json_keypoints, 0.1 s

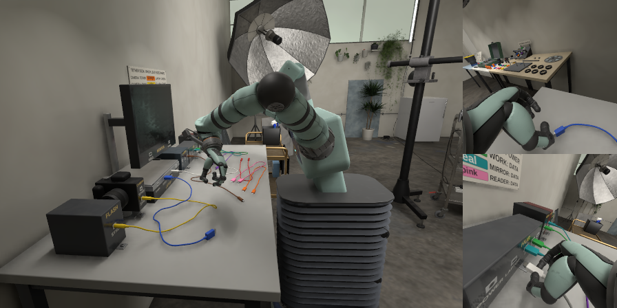R 633 -293 44, 50 -3 -87, 0 -100 3, 3, tips 17 27 91, 15 46 93, 6 38 52. L 441 409 142, 28 41 -87, 82 -57 0, 13, tips 14 -22 90, 14 -57 92, 5 -37 62. Base. Camera 306 1062 423, 10 -96 -27, -99 -10 -2
{"right": {"points": [572.9, -289.4, 148.3, 632.5, -281.8, 43.9, 632.5, -304.3, 44.6], "thumb": [16.7, 26.6, 91.3], "index": [15.4, 45.7, 93.1], "middle": [5.6, 37.6, 52.4]}, "left": {"points": [406.3, 360.1, 246.1, 453.9, 400.0, 142.1, 427.2, 418.5, 142.1], "thumb": [14.2, -21.6, 90.5], "index": [14.2, -56.8, 91.6], "middle": [5.3, -36.7, 62.2]}, "base": [0.0, 0.0, 0.000]}

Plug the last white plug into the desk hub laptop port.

{"right": {"points": [573.0, -289.3, 147.5, 632.7, -282.9, 43.2, 632.7, -302.9, 43.8], "thumb": [16.6, 40.6, 84.3], "index": [18.4, 31.2, 83.1], "middle": [5.6, 38.1, 51.3]}, "left": {"points": [406.5, 360.2, 246.1, 454.1, 399.9, 142.0, 427.1, 418.7, 142.0], "thumb": [14.3, -21.7, 90.5], "index": [13.9, -56.5, 91.5], "middle": [5.2, -36.9, 62.4]}}
